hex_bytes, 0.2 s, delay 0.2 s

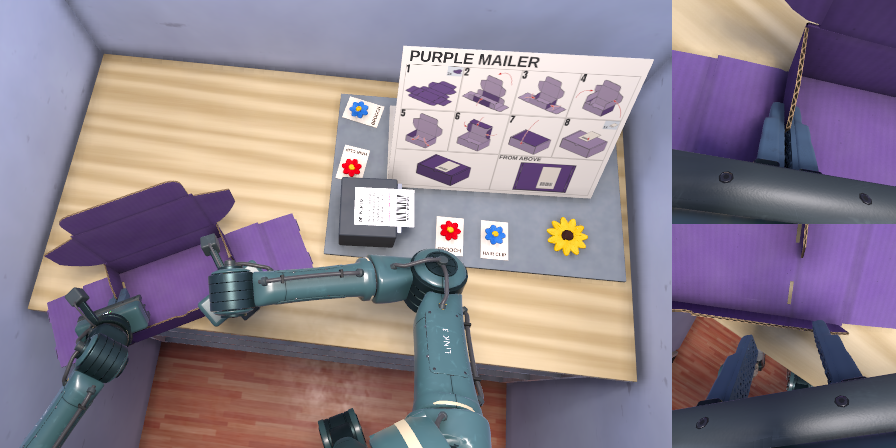R -181 926 171, -16 97 17, 75 1 66, 52. L -419 1001 179, -24 76 60, 93 1 36, 3. Base. Camera 1026, 0 95 31, 100 1 0

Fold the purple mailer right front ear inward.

6FC76C97983880A6EA85E800800800800800800FDA800800800
